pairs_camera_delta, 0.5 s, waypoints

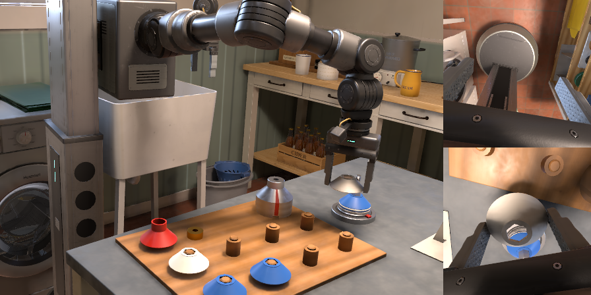R 287 82 1159, -6 95 30, -91 -18 38, 77. L -63 -257 1689, -6 95 31, 53 29 -80, 110. Base. Camera 536, 6 -95 -30

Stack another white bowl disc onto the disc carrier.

R: position x=+52 y=-37 z=+80 rotation rx=+0.0 ry=+1.3 rz=+0.2 grip=-6 | L: position x=+0 y=+0 z=+0 | base forward=+0 left=+0 turn_left=+0.0
